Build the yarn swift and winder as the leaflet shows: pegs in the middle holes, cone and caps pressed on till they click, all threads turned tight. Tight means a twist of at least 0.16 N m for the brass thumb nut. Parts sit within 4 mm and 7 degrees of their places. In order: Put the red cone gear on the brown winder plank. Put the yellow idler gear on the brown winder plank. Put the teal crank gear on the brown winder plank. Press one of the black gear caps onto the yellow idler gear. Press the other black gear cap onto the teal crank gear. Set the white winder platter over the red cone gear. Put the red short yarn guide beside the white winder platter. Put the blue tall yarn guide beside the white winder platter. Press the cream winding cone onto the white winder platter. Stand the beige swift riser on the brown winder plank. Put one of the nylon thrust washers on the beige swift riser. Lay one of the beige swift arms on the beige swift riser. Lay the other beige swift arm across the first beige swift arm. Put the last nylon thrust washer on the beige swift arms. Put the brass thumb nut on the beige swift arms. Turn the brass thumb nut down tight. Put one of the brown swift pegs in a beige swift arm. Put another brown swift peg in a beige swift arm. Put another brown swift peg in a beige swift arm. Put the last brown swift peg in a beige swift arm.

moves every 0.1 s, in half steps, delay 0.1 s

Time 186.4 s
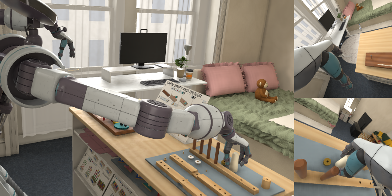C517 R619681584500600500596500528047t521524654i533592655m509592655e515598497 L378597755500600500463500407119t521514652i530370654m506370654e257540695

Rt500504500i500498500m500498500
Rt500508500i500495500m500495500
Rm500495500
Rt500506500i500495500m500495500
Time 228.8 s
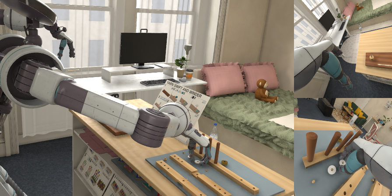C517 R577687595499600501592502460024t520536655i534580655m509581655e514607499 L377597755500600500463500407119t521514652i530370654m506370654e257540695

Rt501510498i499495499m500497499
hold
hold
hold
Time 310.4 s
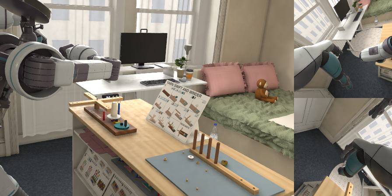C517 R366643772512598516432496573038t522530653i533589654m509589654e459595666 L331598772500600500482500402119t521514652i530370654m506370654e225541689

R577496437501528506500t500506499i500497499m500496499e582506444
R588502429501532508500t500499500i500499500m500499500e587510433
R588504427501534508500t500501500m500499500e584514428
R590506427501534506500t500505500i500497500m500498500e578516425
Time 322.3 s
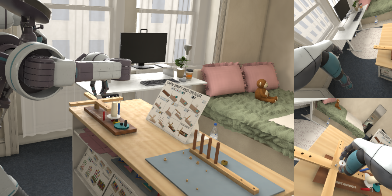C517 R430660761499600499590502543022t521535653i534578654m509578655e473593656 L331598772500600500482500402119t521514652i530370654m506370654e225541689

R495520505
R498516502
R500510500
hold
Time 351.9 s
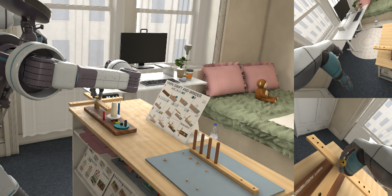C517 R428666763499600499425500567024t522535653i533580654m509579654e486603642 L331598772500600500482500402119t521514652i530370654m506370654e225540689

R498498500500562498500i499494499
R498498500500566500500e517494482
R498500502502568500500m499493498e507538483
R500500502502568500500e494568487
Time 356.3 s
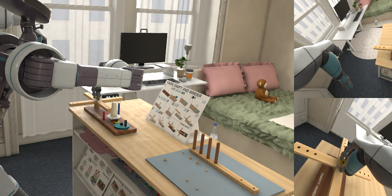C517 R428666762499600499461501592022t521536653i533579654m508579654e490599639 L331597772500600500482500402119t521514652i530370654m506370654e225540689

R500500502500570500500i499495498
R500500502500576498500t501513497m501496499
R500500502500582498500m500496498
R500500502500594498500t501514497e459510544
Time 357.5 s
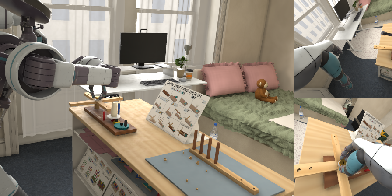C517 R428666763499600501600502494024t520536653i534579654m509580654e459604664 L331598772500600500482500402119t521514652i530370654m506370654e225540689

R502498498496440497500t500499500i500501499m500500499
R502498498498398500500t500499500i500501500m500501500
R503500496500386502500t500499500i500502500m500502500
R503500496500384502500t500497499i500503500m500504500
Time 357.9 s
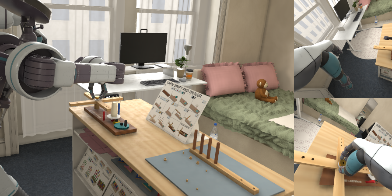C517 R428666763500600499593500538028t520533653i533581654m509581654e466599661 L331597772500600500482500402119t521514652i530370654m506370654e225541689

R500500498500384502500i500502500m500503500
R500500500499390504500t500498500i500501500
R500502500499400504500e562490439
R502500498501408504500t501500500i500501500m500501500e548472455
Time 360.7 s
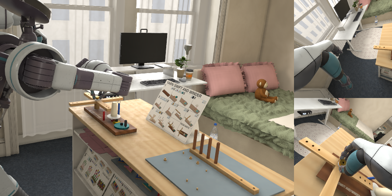C517 R428666762498600500578502563022t520536653i533579654m508579654e475610651 L331597772500600500482500402119t521514652i530370654m506370654e225540689

R502498500496608497500t503511498i500496499m500497499e405444578
R500498500496580497500t501503500i500499500m500499500e425464555
R500496500496538497500t501500500i500501500m500501500e459474530
R502498498496472497500t501500500
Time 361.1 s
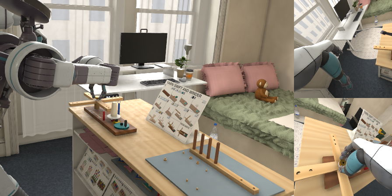C517 R428666763498600501600502494023t520535653i534579654m508579654e458602665 L331597772500600500482500402119t521514652i530370654m506370654e225540689

R502498498498416500500t501499500i500501500e575464461
R503502496498390500500i500501500m500500499e599488437
R503500496498386502500t499498499i500503500m500503500e599520422
R503504496500384502500t498498499m500503500
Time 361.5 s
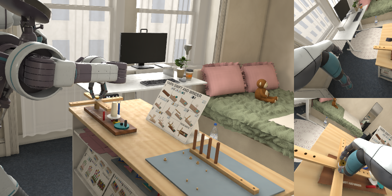C517 R428666763500600499588500547027t521533653i534581654m508581653e468597659 L331597772500600500482500402119t521514652i530370654m506370654e225540689

R502500498502386502500t499498499
R502500498499394504500e569490432
R500500498499404504500i500501500m500501500
R502498500501414504500t501500501e539492459
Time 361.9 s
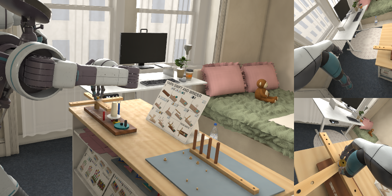C517 R428666762501600498537501593031t520531652i534583654m508583654e485599645 L331597772500600500482500402119t521514652i530370654m506370654e225540689

R500504498499424506500i500502501m501501501
R502500500499430504500m501501501
R502500500501432504500t501501500i500499500m501499500e507498491
R500502500501434504500t501505500i500494500m500495500e500500500
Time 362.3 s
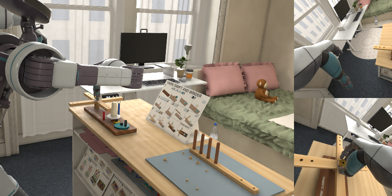C517 R428665762501600499480501598033t521531653i534585655m509585655e490597639 L331597772500600500482500402119t521514652i530370654m506370654e225541689

R502500502499436504500
R500502500497436504500t500504500i500495500m500495500
R500500500497442504500t500501500i500499500m500500499
R500502502500454502500t500507498i499496498m500498498
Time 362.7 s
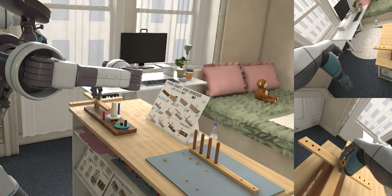C517 R428665762500600500434500575025t522534653i534580655m509580655e489600640 L331597772500600500482500402119t521514652i530370654m506370654e225540689

R498500502500470502500t500513497i499493498m499495498e483512518
Rt500515496i499492498m499494499
Rt500516496i499492498m500494499
Rt501517496i499491498m500493498
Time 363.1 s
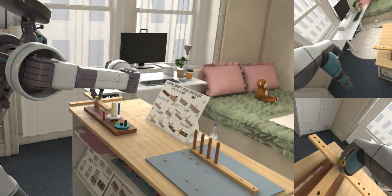C517 R428666763499600500422500562023t522536653i534579655m508579654e486603643 L331598772500600500482500402119t521514652i530370654m506370654e225541689

Rt501515496i499492498m500494498
R500500500500516500500t500513496i499493498m500495498
R500500500500542500500t500512497i499494498m500496499
R500500500500560500500t500510498i499495499m500497499
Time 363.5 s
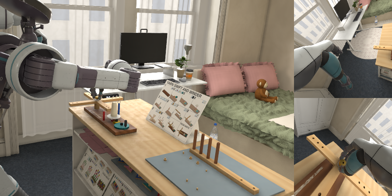C517 R428666763499600499427500568022t521535653i534578655m509578654e486603642 L331597772500600500482500402119t521514652i530370654m506370654e225541689

R500500500500564500500t501510498i499496499e521474481
R500500500500566500500e511510483
R500502500500566498500t502509498m500497499e500548484
R500502502502568498500t502508498e489572490
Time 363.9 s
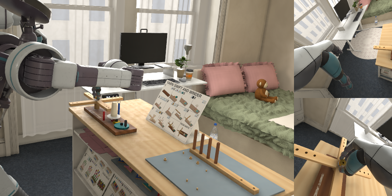C517 R428666762499600499466501594023t520535653i534578655m509579654e490600638 L331597772500600500482500402119t521514652i530370654m506370654e225540689

R500500502502574498500e479562503
R500500500500582498500i500497499
R500500500500590498500t502509498i499496499
R500500502500600498500e448514551
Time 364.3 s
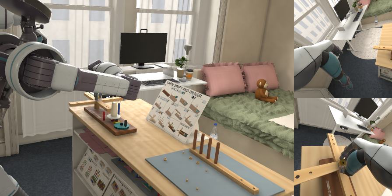C517 R428666762498600499521501598023t521535653i534579655m509579654e487611639 L331597772500600500482500402119t521514652i530370654m506370654e225540689

R500500502499610496500t502510498
R500500500497614495500e415500578
R498500500496616497500e414456586
R500500500497616495500e411424589
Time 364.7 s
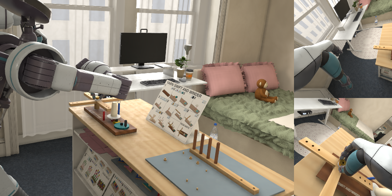C517 R428666763497600500584502554023t521535653i533578655m509579654e474614650 L331597772500600500482500402119t521514652i530370654m506370654e225540689

R500498500497608495500t501507498i500497499m500498499e406436581
R500498500497580495500t501502500i500499500m500499500e424462557
R500498500496538497500t501500500i500501500m500501500e461470530
R500500498496472499500t501499500
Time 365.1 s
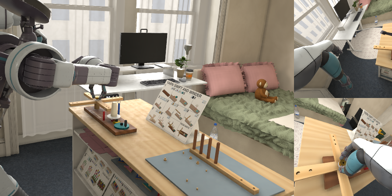C517 R428666763499600501600501491024t520534653i534579655m509580654e458603665 L331598772500600500482500402119t521514652i530370654m506370654e225540689

R500500498498416500500t501499500i500501500
R503500496500390500500t500498500i500501500m500501500
R501500496500386502500t500497500i500504500m500503500e601494427
R500500498500384502500t500496500m500504500
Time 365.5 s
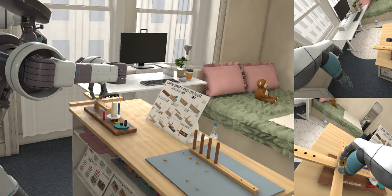C517 R428666763500600499588500547028t521532653i534580655m509581654e468598659 L331597772500600500482500402119t521514652i530370654m506370654e225541689

R500502500500386502500i500504500e585494424
R502500498499394504500t500500499
R502500498499402504500t500501500m500501500e555478446
R502500498501414504500e538474461
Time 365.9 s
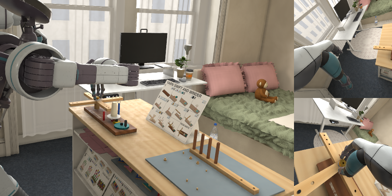C517 R428666762501600498528501596034t521530653i534585655m509585654e485596645 L331597772500600500482500402119t521514652i530370654m506370654e225540689

R502498500501426504500
R500502500499432506500
R502502500499434504500t500503500i500497500m500498500
R502498502499436504500t500506500i500494500m500495500
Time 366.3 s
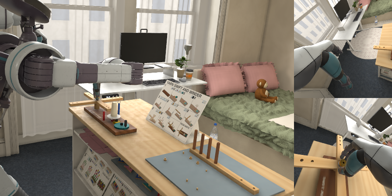C517 R428666762501600499481501598034t521530653i534585655m509585655e490593640 L331597772500600500482500402119t521514652i530370654m506370654e225540689

R500500500499438504500i500494500m500495500
R500502500499438504500t500505500m500495500e484536512
R500500502499442504500t500503499i500498499m500499499
R500500502500452502500t500509497i499495498m500497498
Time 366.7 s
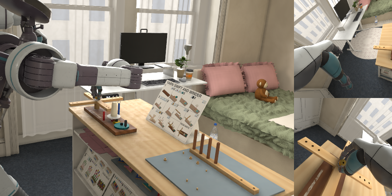C517 R428666762500600500435500576025t522535654i534580655m509580655e489598640 L331597772500600500482500402119t521514652i530370654m506370654e225540689

R500502502500478502500t500513496i499493498m500496498e490502511
R500500502498518502500t500514496m500496498
R500498500498548500500t500516496i499494498m500495498e522450487
R500500500500560500500
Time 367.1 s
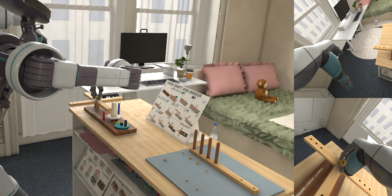C517 R428666762499600499432500574023t521536653i534578654m509579653e487599642 L331597772500600500482500402119t521514652i530370654m506370654e225540689

R500500502502562500500t502516496i499492498m499494498e516464486
R500500502500562500500e508504487
R500500502500562500500i499493498e502540490
R500500502500566498500e493568495
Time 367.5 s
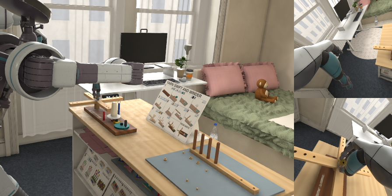C517 R428666762499600499471501596022t521536653i534578654m509579653e491593639 L331597772500600500482500402119t521514652i530370654m506370654e225540689

R500500502500576498500t502514496e479584505
R502500502500588498500t502513497m500495499
R502500502500600498500i499494499m500496499
R500498502501610496500
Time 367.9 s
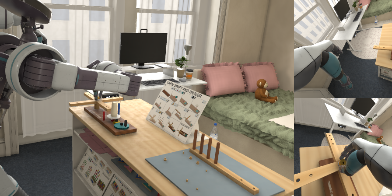C517 R428666762498600499528501596022t521536653i534578654m509579654e487607640 L331597772500600500482500402119t521514652i530370654m506370654e225541689

R500500500499614496500e418516570
R500500500497616495500t502512497i498495498m500497499e408494581
R500500500497616495500t502511497e404464586
R500500500497616495500t502510498i499496499m500498500e400448584
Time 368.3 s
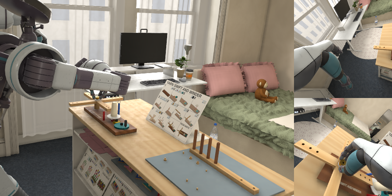C517 R428666763497600500584502554022t521535653i534578655m509579654e473610653 L331597772500600500482500402119t521514652i530370654m506370654e225540689

R500498498497596495500t501505499i500498500m500499500e413456567
R500498498496564497500t501500500i501500500m500499500e439472543
R500498498496506499500t500499500m500500499
R502498498498440500500t500499500i500501500m500501500e553468474
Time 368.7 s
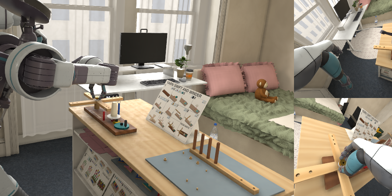C517 R428666763499600500599501489024t521534653i534579655m509580654e457602665 L331598772500600500482500402119t521514652i530370654m506370654e225541689

R502500498498398500500t500499500
R501500496498386502500t500499500i500502500m500502500e598508428
R501502496500384502500t499497500i500504500m500504500
R500504498502384502500m500503500
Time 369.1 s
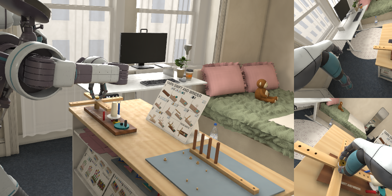C517 R428666763500600498583501556028t521532653i534580655m508582654e471598657 L331597772500600500482500402119t521514652i530370654m506370654e225540689

R502500498502390502500t500498500i500503500
R500500498499400504500i500503500m500501500e562496439
R500498498499408506500t500501500
R502500500499418506500e532494466
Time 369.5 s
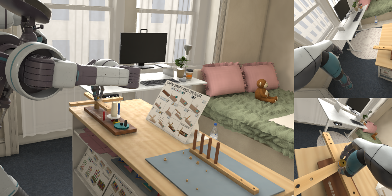C517 R428666762501600498520501598034t521530653i534585655m509584654e486599643 L331597772500600500482500402119t521514652i530370654m506370654e225540689

R502502500501428504500
R500500500501432504500t500502500i499499500
R502502500499434504500t500505500i499495500m501496500e503498496
R502500502499436504500t500506500i500494500
